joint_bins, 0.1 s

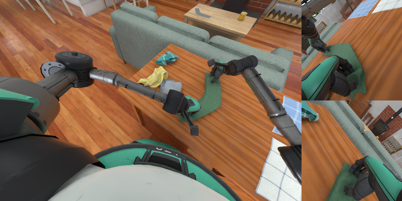R joints 40 35 -36 90 26 -67 33, 600 -222 798, 0 -1 -100, 100 -2 0, 39, tips 15 20 124, 21 73 125, 4 74 125, -12 72 121, -28 74 109. L joints 72 26 -100 120 30 -60 57, 329 -96 798, -1 -1 -100, -63 77 0, 21, tips 16 -36 121, 21 -72 124, 4 -71 124, -12 -72 121, -28 -74 109. Torso joints 244. Base. Head 15 55. Camera 120 18 1277, 45 15 -88, 26 -97 -3

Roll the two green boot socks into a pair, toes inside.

129 127 128 126 128 128 127 59 128 129 128 128 128 127 128 127 127 128 128 128 128 128 128 128 129 128 129 127 128 128 54 128 130 129 128 127 129 128 128 128 128 129 128 128 129 128 128 128 128 128 128 128
